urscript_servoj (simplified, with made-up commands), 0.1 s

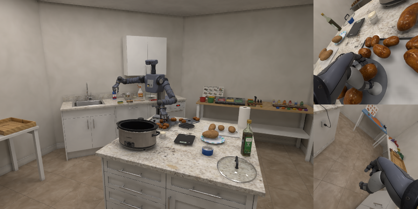R joints 63 69 -54 117 68 -72 30, 521 -291 288, 0 -1 -100, 97 26 0, 22, tips 15 21 124, 15 73 126, 7 43 74, -10 40 66, -21 39 59. L joints 7 44 3 87 9 -82 67, 474 586 51, 0 0 -100, -32 -95 0, 60, tips 15 -10 124, 23 -84 125, 6 -85 125, -10 -40 66, -22 -39 60. Torso joints 867. Base. Camera 1972 1982 715, -69 -69 -22, -71 71 0
right: servoj([1.1073, 1.2034, -0.9349, 2.0376, 1.1954, -1.2598, 0.5214])
right: rq_move(197)
right: set_thumb([0.015, 0.021, 0.124])
right: set_index([0.015, 0.073, 0.126])
right: set_middle([0.007, 0.043, 0.074])
right: set_ring([-0.010, 0.040, 0.066])
right: set_little([-0.021, 0.039, 0.059])
left: servoj([0.1161, 0.7662, 0.0570, 1.5173, 0.1645, -1.4245, 1.1779])
left: rq_move(96)
left: set_thumb([0.015, -0.010, 0.124])
left: set_index([0.023, -0.084, 0.125])
left: set_middle([0.006, -0.085, 0.125])
left: set_ring([-0.010, -0.040, 0.066])
left: set_little([-0.022, -0.039, 0.060])
set_torso([0.867])
set_base([0.000, 0.000, 0.0000])

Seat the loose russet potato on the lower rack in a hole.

right: set_middle([0.007, 0.043, 0.075])
right: set_little([-0.022, 0.039, 0.059])
left: servoj([0.1120, 0.7634, 0.0567, 1.5140, 0.1601, -1.4159, 1.1810])
left: set_thumb([0.015, -0.009, 0.124])
left: set_index([0.024, -0.084, 0.126])
left: set_middle([0.006, -0.084, 0.125])
left: set_little([-0.021, -0.039, 0.059])
set_base([0.000, 0.000, 0.0006])
